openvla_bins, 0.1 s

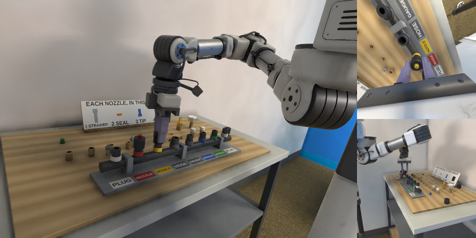R -51 45 568, -14 95 28, 39 31 -87, 28. Base. Camera 312, 14 -95 -28

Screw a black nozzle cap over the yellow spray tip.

128 128 128 121 172 141 49 128 128 128
